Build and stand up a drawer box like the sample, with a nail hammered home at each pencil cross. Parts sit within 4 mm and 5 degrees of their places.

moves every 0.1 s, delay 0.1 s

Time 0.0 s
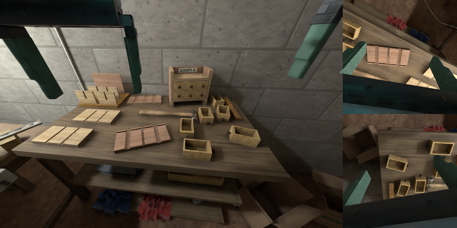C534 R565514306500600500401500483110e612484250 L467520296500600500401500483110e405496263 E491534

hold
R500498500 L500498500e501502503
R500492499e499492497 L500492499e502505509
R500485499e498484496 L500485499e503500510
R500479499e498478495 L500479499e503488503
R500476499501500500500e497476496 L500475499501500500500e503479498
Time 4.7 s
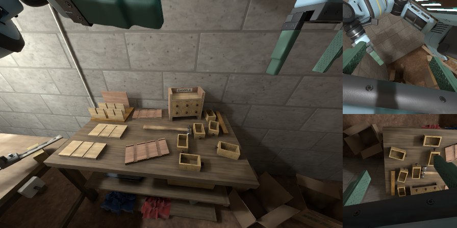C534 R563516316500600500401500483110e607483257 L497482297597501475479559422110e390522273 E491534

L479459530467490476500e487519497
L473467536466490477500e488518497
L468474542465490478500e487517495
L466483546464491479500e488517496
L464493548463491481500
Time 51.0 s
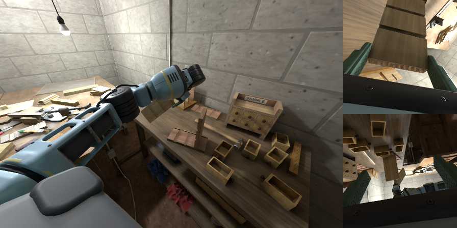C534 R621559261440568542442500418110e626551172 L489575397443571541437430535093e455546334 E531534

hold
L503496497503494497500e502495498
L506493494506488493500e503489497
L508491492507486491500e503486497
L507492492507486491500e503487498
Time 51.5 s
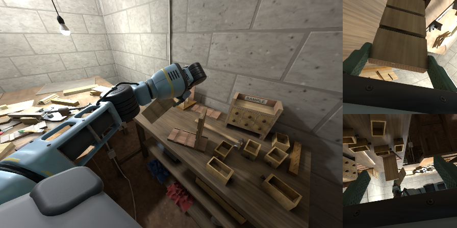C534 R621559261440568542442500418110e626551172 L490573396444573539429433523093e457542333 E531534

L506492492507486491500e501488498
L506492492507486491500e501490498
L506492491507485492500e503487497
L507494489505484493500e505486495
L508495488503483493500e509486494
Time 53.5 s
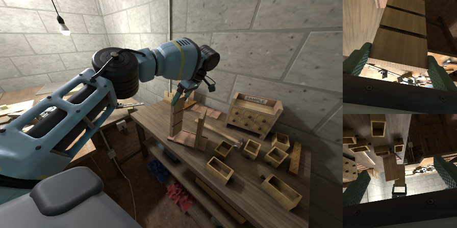C534 R621559261440568542442500418110e626550172 L504567376457589514446487417093e462519327 E531535

L503507498509489499500
L502513499507492499500
L501517500504496499500
L500516500
L500510499
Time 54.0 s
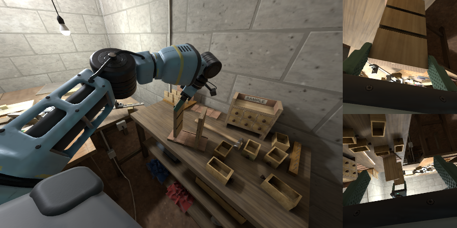C534 R621559261440568542442500418110e626550172 L505573375456588520459500409093e461522328 E531534

hold
hold
hold
L501502501
L501506502500499500500
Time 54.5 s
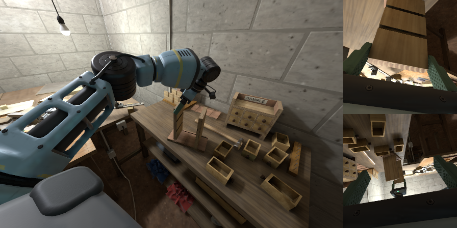C534 R621559261440568542442500418110e626550172 L505575375456588520459500409093e461522328 E531535

L500507502
L500505501
L500502500500500501500
hold
hold
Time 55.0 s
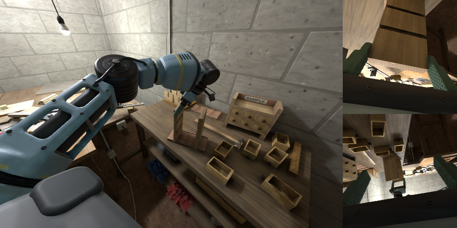C534 R621559261440568542442500418110e626550172 L505578376455587519459499409093e462524329 E531535

hold
L500500500
L499501499
L499502499
L500502500
L500502500
L500502500
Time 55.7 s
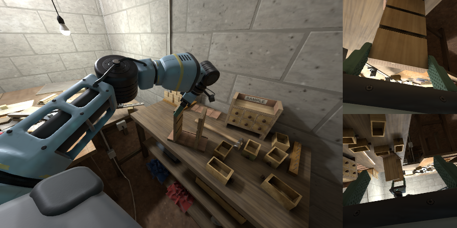C534 R621559261440568542442500418110e626550172 L505579376455587519459499409093e461524329 E531534

L500502500e501498499
L500502500
L500501500
L500502500
L500501500
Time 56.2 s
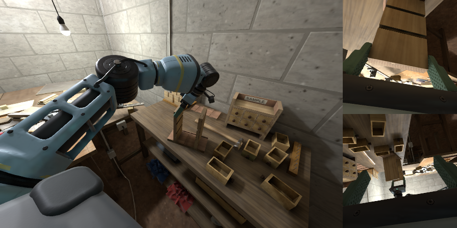C534 R621559261440568542442500418110e626550172 L505580376455587519459499409093e462525329 E531534

L500501500501500500500
hold
L500501500
hold
L500500500500500500500
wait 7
L500500500500500500517
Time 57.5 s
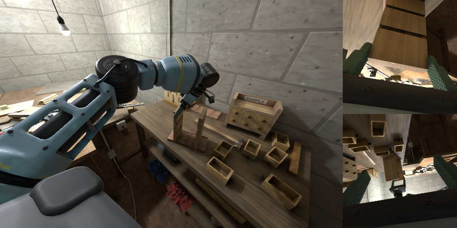C534 R621559261440568542442500418110e626550172 L505580376455587519459500409093e462524329 E531535

hold
hold
hold
hold
hold
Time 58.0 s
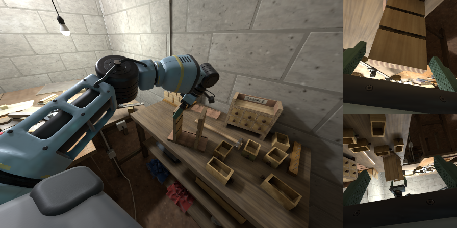C534 R621559261440568542442500418110e626550172 L505580376455587519459499409110e462524329 E531535

hold
hold
L500490500
L499479500
L496467501500502499500
